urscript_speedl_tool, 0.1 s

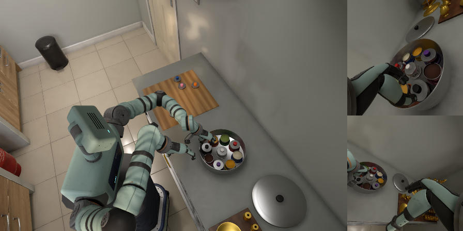R -52 865 392, 0 100 0, 100 0 -8, 81, tips 13 -10 103, 18 89 104, 3 90 105. L 75 1144 587, 0 100 0, -99 0 10, 34, tips 13 -15 104, 18 -62 105, 3 -61 105. Base. Camera 1232, -8 82 56, 100 9 0

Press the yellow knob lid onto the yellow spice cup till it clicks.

speedl(in_tool([0.000, 0.000, 0.000, 0.00, 0.00, 0.00]), a=5) # right
rq_move(0) # right
set_thumb([0.000, 0.000, 0.000]) # right
set_index([0.000, 0.000, 0.000]) # right
set_middle([0.000, 0.000, 0.000]) # right
speedl(in_tool([-0.163, 0.146, -0.041, 0.01, 0.01, 0.08]), a=5) # left
rq_move(144) # left
set_thumb([0.001, -0.001, -0.010]) # left
set_index([0.000, 0.000, 0.000]) # left
set_middle([0.000, 0.000, 0.000]) # left
set_base([0.000, 0.000, 0.00])
